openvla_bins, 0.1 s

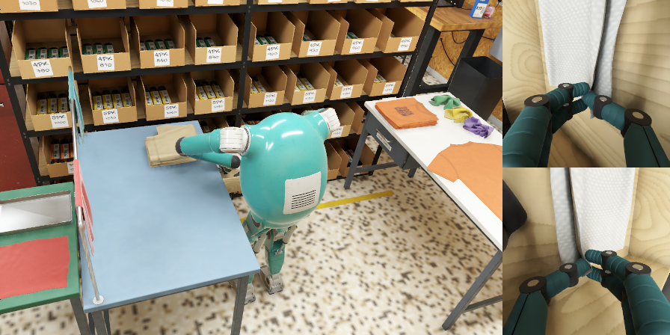R 21 -35 2510, -31 9 95, -18 -98 4, 0, tips 0 -5 142, 12 7 145, -12 6 144. L -164 -8 2450, -31 8 95, 15 99 -4, 0, tips 0 5 142, 12 -4 144, -12 -5 145. Base. Camera 2279, 10 -75 -65

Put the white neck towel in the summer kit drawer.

128 129 127 128 128 128 0 128 128 128 128 128 128 128 128 128 128 129 127 127 128 128 0 128 128 128 128 128 128 128 128 128 128 128 128
